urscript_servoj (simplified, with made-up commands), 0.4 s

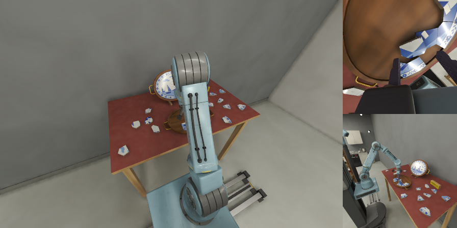R joints 3 29 -17 114 -18 43 12, 490 -166 67, -4 -21 -98, -58 -79 19, 70. Torso joints 474. Base. Camera 15 152 626, 66 -29 -69, -40 -92 0
servoj([0.0506, 0.5070, -0.2999, 1.9845, -0.3064, 0.7477, 0.2010])
rq_move(7)
set_torso([0.474])
set_base([0.000, 0.000, 0.0000])

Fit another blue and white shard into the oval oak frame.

servoj([0.0704, 0.5538, -0.2934, 1.9947, -0.2816, 0.6905, 0.2128])
